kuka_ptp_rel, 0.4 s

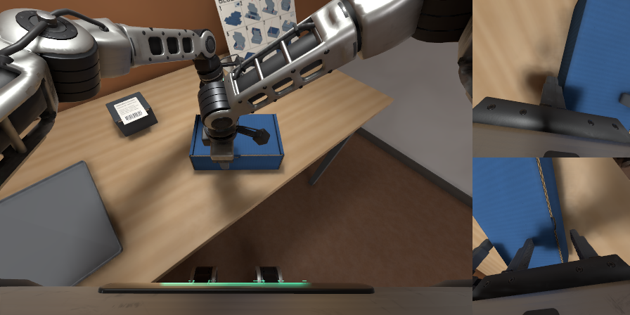R joints 106 1 -123 101 83 -57 12, 410 30 79, 27 0 -96, -96 -1 -27, 70. L joints 90 5 -118 43 125 -64 -60, 585 34 74, 0 -26 -97, -100 0 0, 0. Torso joints 415. Base. Head 0 55. Camera 112 0 477, 57 0 -82, 0 -100 0

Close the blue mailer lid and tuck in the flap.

R: PTP_REL {A1 0.13, A2 0.49, A3 0.30, A4 0.09, A5 0.59, A6 -0.21, A7 -0.72}
R: GRIP(70.1)
L: PTP_REL {A1 0.31, A2 0.01, A3 0.40, A4 -0.69, A5 0.07, A6 -0.88, A7 -0.46}
